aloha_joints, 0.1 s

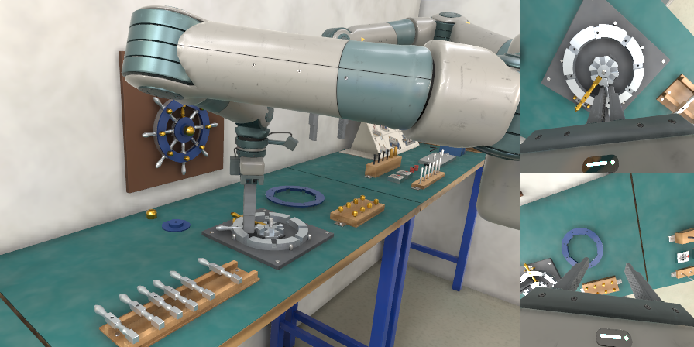R joints 111 35 -108 101 -74 82 -96, 607 -177 958, 0 0 -100, -36 -93 0, 87. L joints 99 41 -114 114 89 -71 -60, 546 202 807, 0 0 -100, -74 68 0, 9. Torso joints 619. Base. Camera -37 809 1186, 65 -71 -29, -73 -68 4
[1.733, 0.708, -1.983, 1.990, 1.556, -1.241, -1.053, 0.07, 1.937, 0.609, -1.877, 1.762, -1.297, 1.424, -1.681, 0.68, 0.619, 0.000, 0.000, 0.000]

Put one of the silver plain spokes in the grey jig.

[1.733, 0.708, -1.983, 1.987, 1.559, -1.242, -1.057, 0.00, 1.937, 0.609, -1.877, 1.762, -1.297, 1.424, -1.682, 0.68, 0.619, 0.000, 0.000, 0.000]
